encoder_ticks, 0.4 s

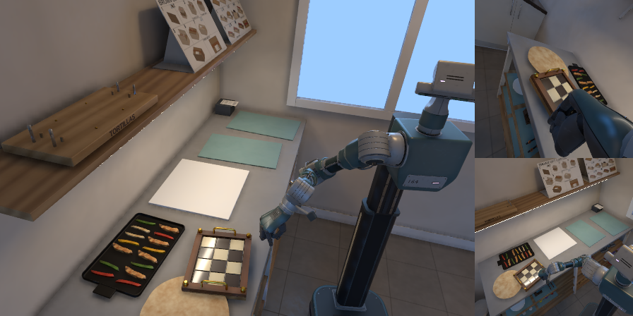R joints -39 23 53 135 22 -87 42, 222 -494 112, 1 0 -100, 46 -89 0, 0, tips 21 44 80, 17 48 125, 6 44 74, -10 40 66, -23 39 60. Torso joints 796. Base. Camera 1088 -586 1009, -84 -4 -53, -7 100 3
1607,2306,2646,3584,2300,1061,2525,0,21,44,80,17,48,125,6,44,74,-10,40,66,-23,39,60,796,0,0,2048

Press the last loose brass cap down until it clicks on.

1746,2390,2453,3616,2196,911,2647,0,21,44,80,17,48,124,6,44,75,-10,40,66,-23,39,60,796,0,0,2048
